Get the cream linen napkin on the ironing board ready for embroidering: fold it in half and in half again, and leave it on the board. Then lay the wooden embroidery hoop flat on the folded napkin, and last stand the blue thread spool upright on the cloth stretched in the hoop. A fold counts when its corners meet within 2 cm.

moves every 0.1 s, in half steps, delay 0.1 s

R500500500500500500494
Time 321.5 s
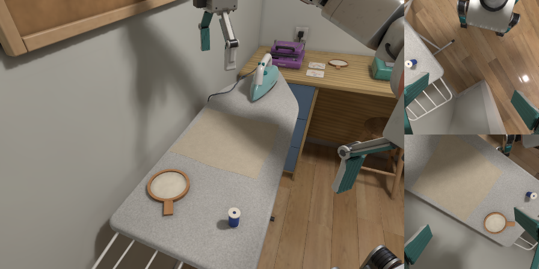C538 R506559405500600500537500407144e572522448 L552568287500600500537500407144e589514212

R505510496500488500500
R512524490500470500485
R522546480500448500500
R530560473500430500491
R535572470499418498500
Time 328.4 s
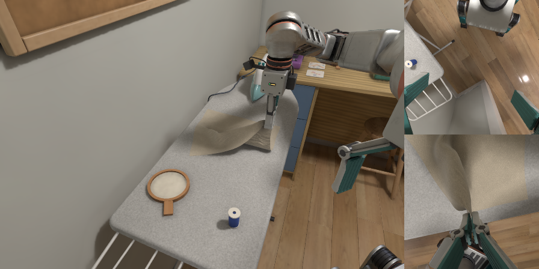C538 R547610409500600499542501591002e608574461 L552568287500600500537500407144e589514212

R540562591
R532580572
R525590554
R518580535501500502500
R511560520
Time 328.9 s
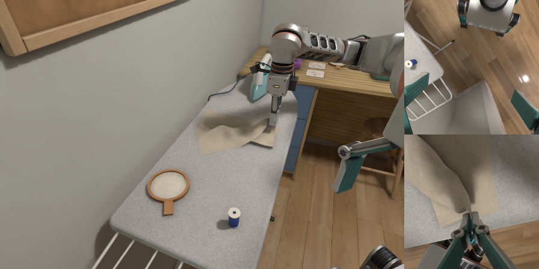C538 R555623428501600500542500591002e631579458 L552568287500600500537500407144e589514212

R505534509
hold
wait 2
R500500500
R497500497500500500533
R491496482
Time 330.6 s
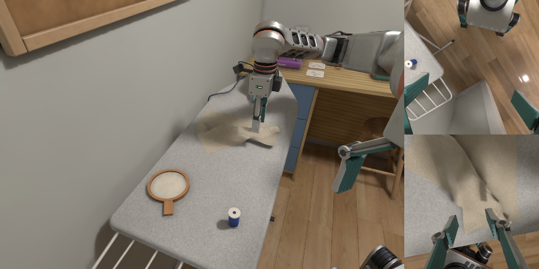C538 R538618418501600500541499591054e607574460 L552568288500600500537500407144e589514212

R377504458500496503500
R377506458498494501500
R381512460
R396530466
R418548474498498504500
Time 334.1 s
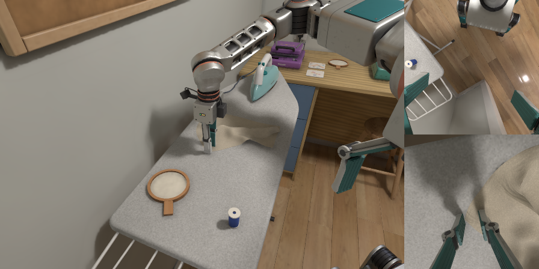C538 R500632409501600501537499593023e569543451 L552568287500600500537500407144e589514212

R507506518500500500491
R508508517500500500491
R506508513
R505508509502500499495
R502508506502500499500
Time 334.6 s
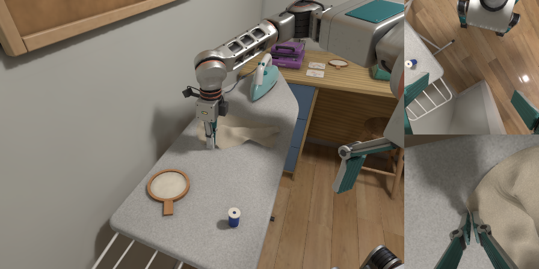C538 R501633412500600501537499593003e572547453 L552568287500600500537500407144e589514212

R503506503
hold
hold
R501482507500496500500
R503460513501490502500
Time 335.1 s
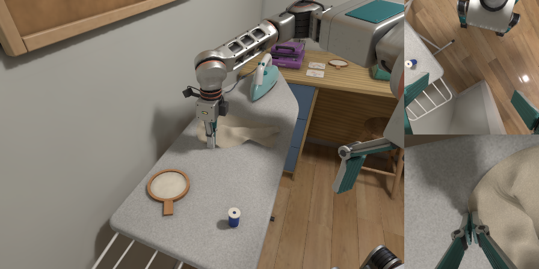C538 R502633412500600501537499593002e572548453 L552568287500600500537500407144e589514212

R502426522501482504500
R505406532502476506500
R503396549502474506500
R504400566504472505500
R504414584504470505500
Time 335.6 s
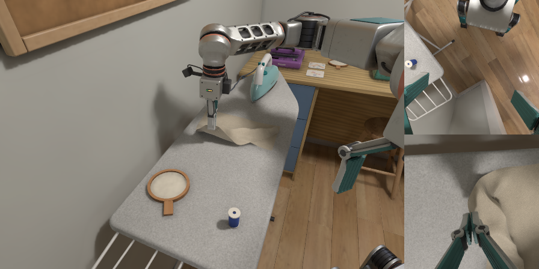C538 R502616419495600501523500597002e579558456 L552568287500600500537500407144e589514212

R506430600505468506500
R505456614505468506500
R505482621505468506500
R505514621505468506500
R506540616506468508500
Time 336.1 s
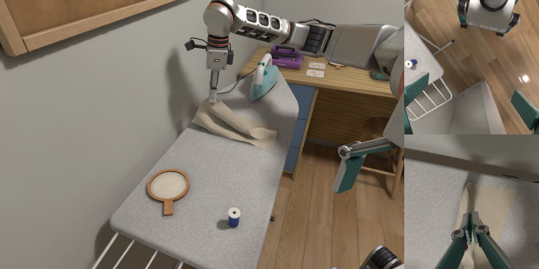C538 R503605442490599501499499600002e587565458 L552568287500600500537500407144e589514212

R504566604506468508500
R503584587505468509500
R503598567505470509500e541536500
R502602547503472507500e538530500
R502586532503478507500e527524499
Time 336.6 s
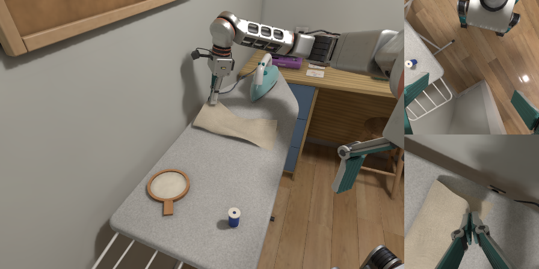C538 R504621461484599501476496597002e596574459 L552568288500600500537500407144e589514212

R502564519502484506500
R500536510
hold
hold
hold
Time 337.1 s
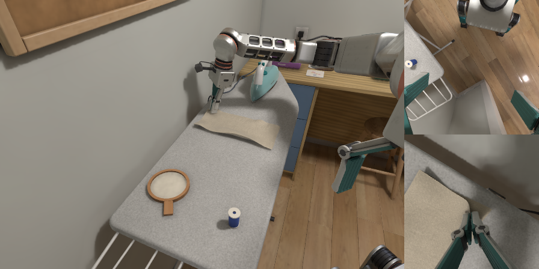C538 R504631465481598500467494594002e600578458 L552568287500600500537500407144e589514212

R500492503500500500536
R498482507502500499540
R492476525510500502540
R486470537518500506529
R488452536519500508500
R493428521515498506500
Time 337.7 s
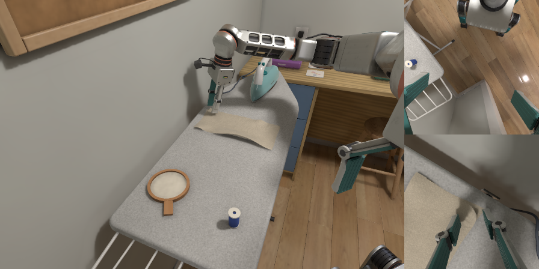C538 R503628468479598504468489594044e600576459 L552568287500600500537500407144e589514212

R518422491508490501500
R541430462505482496504
R567458436502472490500
R585484421503464488500
R595502411502458486503
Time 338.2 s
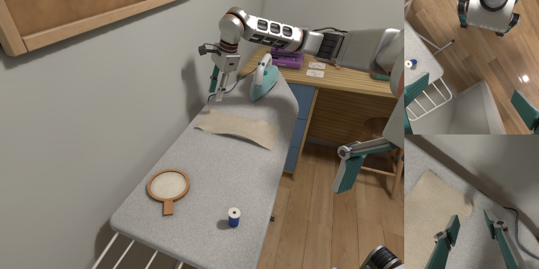C538 R508614465478597510459482589048e604572461 L552568287500600500537500407144e589514212

R600508410502456486505
R600508407502456486500
R600508407502458486503e561504500
R600508407500458487500e553502496
R600508410499458486503e552500497
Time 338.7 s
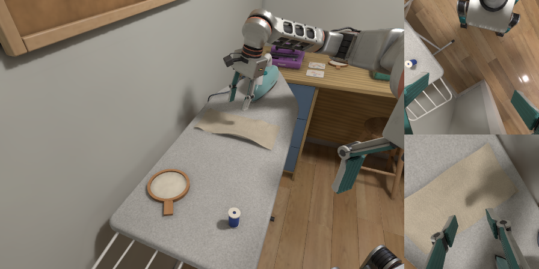C538 R529614446484598507432484571056e618573461 L552568287500600500537500407144e589514212

R596512412500456484500e546504497
R592518416500458484500e535512492
R575536430500466487500e531518491
R557552447498476491500e531524488
R535560470
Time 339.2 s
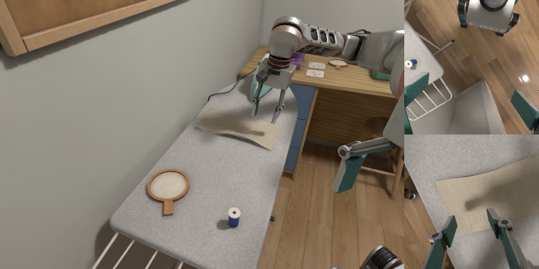C538 R549617428491600505412490547059e628575460 L552568287500600500537500407144e589514212

R516554485
R503536495
hold
R500506500500500500500
hold
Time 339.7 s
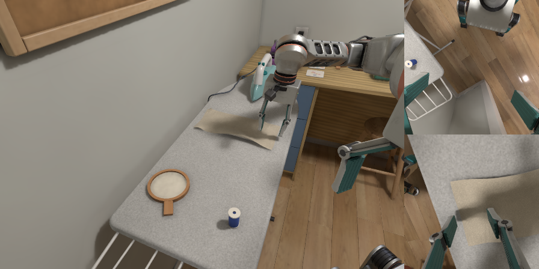C538 R553627424493600503410492542059e632579458 L552568287500600500537500407144e589514212

hold
hold
R498504501
R497508503500498500500
R495510504
R497512503
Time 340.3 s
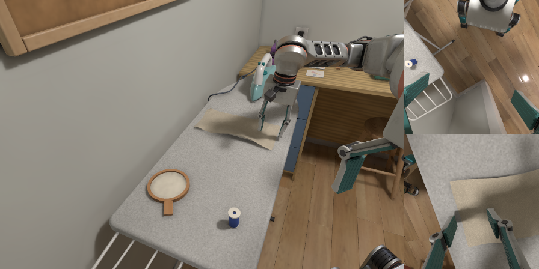C538 R553628424493600503410492542059e632579458 L552568287500600500537500407144e589514212

R498510501
R500512500
R500512500
R500512500
R500510500
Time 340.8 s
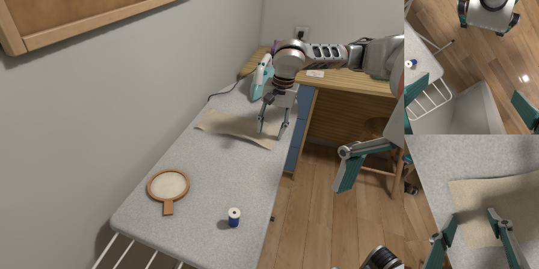C538 R553631424493600503409492541059e632580457 L552568287500600500537500407144e589514212

R500510500
R500510500
R500500500
hold
hold
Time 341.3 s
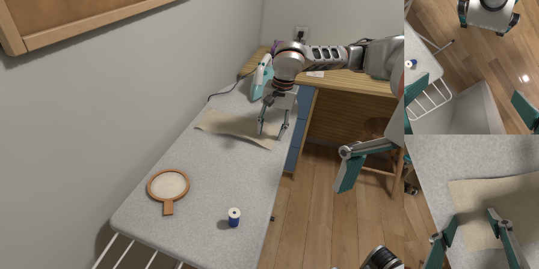C538 R553632424493600503409493542059e633580457 L552568287500600500537500407144e589514212

hold
hold
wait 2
R500502500
R498504501
R498506501
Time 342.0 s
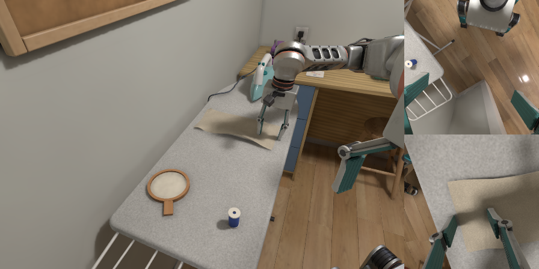C538 R553632424493600503409492541059e633580457 L552568287500600500537500407144e589514212

R498508501500500500486
R495508504
R488506507501500502471
R479504509
R479504509501500502483
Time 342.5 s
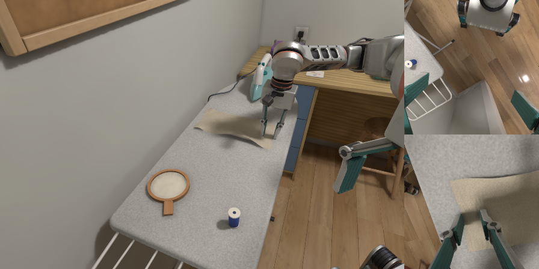C538 R552632425494600503409493541030e632580458 L552568287500600500537500407144e589514212

R479504509
R481500508501500502492
R481502508501500502492
R481502508
R487504506500500500495
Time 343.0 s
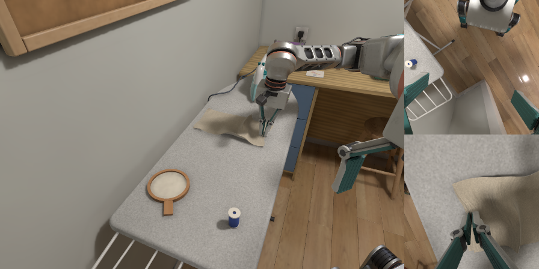C538 R548633427493600503409493541004e628580458 L552568287500600500537500407144e589514212

hold
hold
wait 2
R500504500501500504500
R500504500502500506500
hold
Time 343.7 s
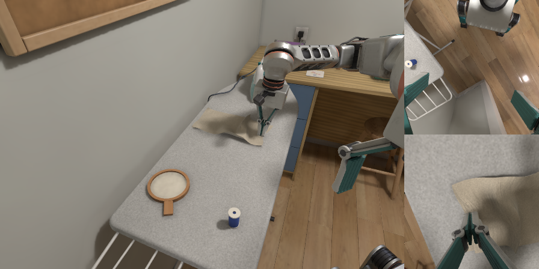C538 R546633427493600504409492541001e627580458 L552568287500600500537500407144e589514212

hold
R506506498
R513506494
R524506488
R533506487
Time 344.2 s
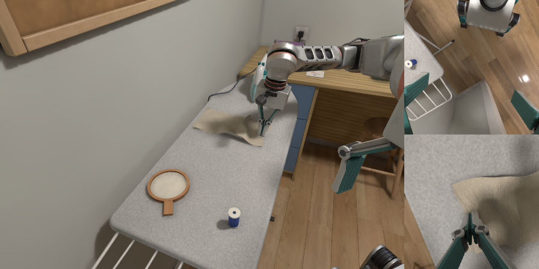C538 R547633427491599505409490541000e629580458 L552568287500600500537500407144e589514212

R528506487
hold
hold
hold
hold
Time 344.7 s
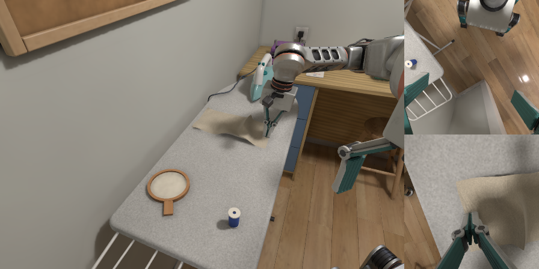C538 R551633425490599505409489541000e633580457 L552568287500600500537500407144e589514212

R507506497
R517506492
R527506489
R532506485
R528508487497500497500
R519508492493502488500
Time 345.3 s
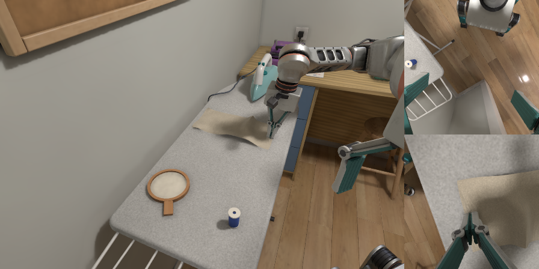C538 R554633423490599505409489541000e635581457 L552568287500600500537500407144e589514212

R512506496491502482500
R512506496
R513506494
R513504494499500496500
hold
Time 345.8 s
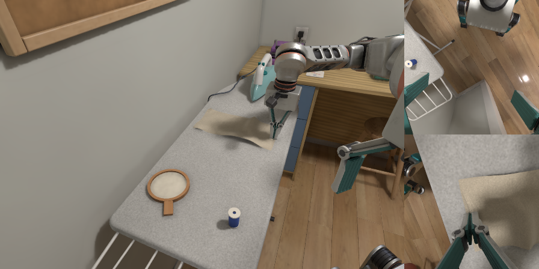C538 R557633422497600501409497542001e634579457 L552568287500600500537500407144e589514212

hold
hold
hold
R500492500
R500486500499500498540
R489486506500500500540
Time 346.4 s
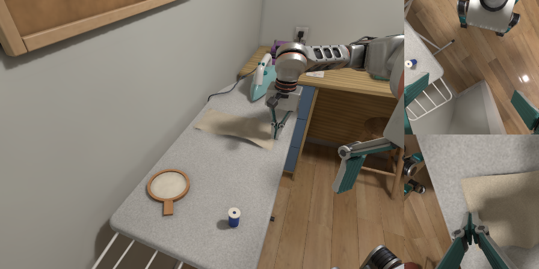C538 R557633422498600501409498542001e634579458 L552568287500600500537500407144e589514212

R480492511501502502540
R473500514501502502539
R473506514
R482506509
hold
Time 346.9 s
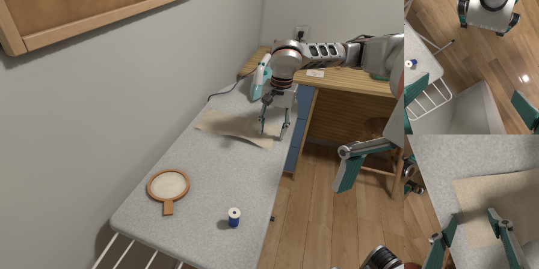C538 R553631424498600501410498543060e630578459 L552568287500600500537500407144e589514212

hold
hold
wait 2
R500502500
R498508501
R497512500
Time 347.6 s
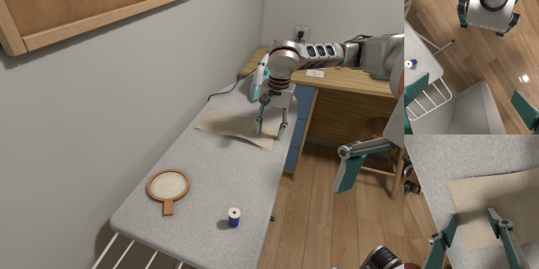C538 R552632425498600501410497543060e630578459 L552568287500600500537500407144e589514212

R498512501
R498510501
hold
hold
hold
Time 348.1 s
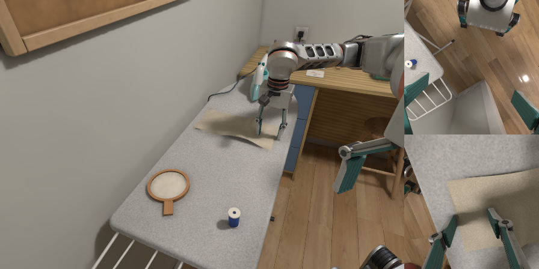C538 R552632425498600501410498543060e629578459 L552568287500600500537500407144e589514212

R498508501
hold
R496506501501500502490
R494506502
R490506503501500502481
R487506506
R488508507
R491508505
hold
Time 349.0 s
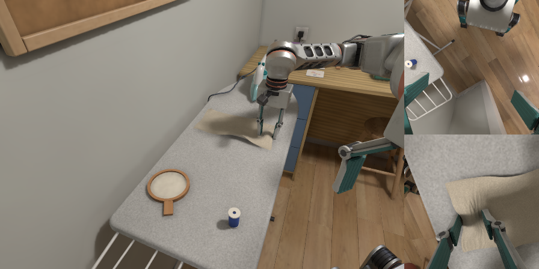C538 R551632425498600501410498543042e628578459 L552568287500600500537500407144e589514212

hold
R495508504501500502490
R491506505
R488506507503500503490
R488506507503502503490
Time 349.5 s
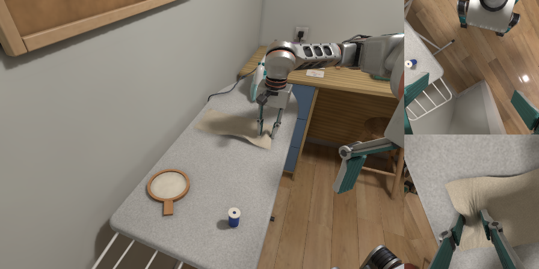C538 R550632426497600501409497542033e628578459 L552568287500600500537500407144e589514212

R486506508504500505490
R488506507502500506490
R488506507503500507490
R489506506502500506493
R487506506504500505493
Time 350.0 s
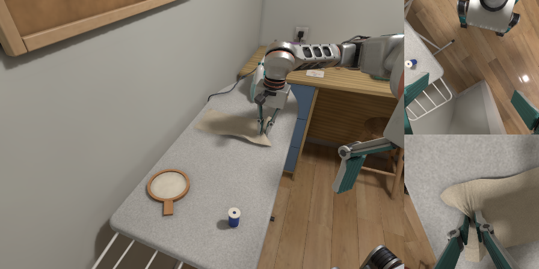C538 R547633427494600503410493542013e628579459 L552568287500600500537500407144e589514212

R491504505
hold
hold
R497504503
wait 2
R493482503500500500500
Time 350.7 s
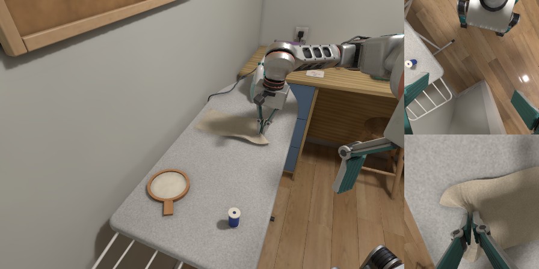C538 R546633427492600504410491542004e628579459 L552568287500600500537500407144e589514212

R486462508499500498500
R476434514497500497500
R465418520498500494500e444468514
R446412528497500493500e426466513
R429420536497500493500e415460512
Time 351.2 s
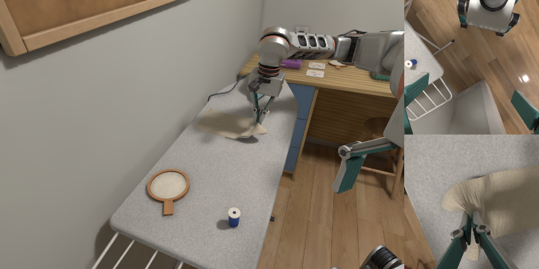C538 R541621430494600503410493542004e623575461 L552568287500600500537500407144e589514212

R414438546497500493500e409454509
R408460551497498493500e407460503
R403484555497498493500e407470495
R401508556498498491500
R406534555499500493500
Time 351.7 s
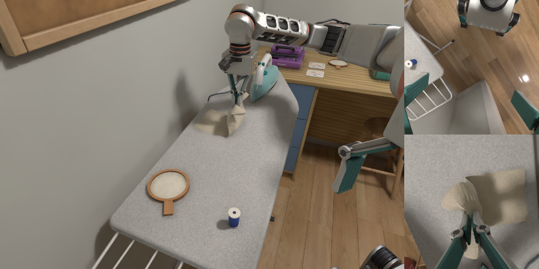C538 R522611441501600499409501542004e603566462 L552568287500600500537500407144e589514212

R414556549498500494500
R430576541499500496500
R448586531499500496500e450488486
R466578522499500496500e464496488
R480560513e478498492
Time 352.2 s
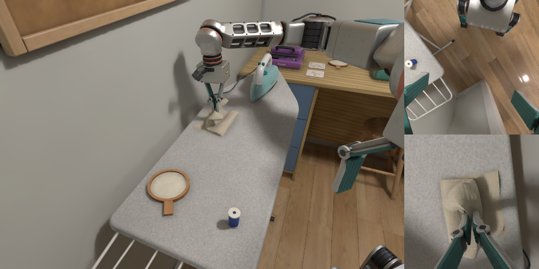C538 R506625450507600497409508541004e586560459 L552568287500600500537500407144e589514212

R491536508
hold
hold
R500504500
hold
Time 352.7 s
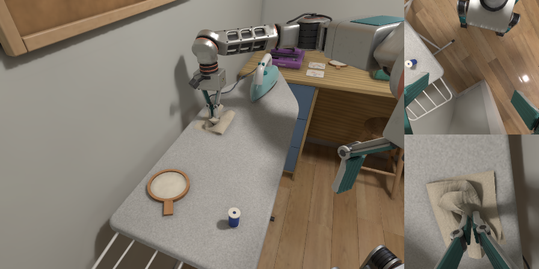C538 R504630451508600496409509542004e583559458 L552568287500600500537500407144e589514212

hold
R507488497
R515472493
R530454483
R542450476
